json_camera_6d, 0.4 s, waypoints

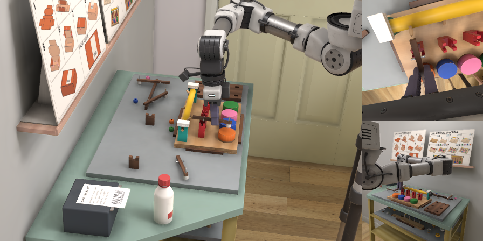R 98 -2 1738, 7 87 48, 13 -49 86, 9. Base. Camera 953, 4 -86 -50
{"arm": {"position": [0.098, -0.002, 1.738], "rotation": [-0.989, 0.002, 0.145, 0.126, -0.489, 0.863], "gripper": 0.009}, "base": [0.000, 0.000, 0.000]}

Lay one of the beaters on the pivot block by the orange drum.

{"arm": {"position": [0.097, 0.000, 1.739], "rotation": [-0.989, 0.009, 0.149, 0.125, -0.494, 0.861], "gripper": 0.007}, "base": [0.000, 0.000, 0.000]}
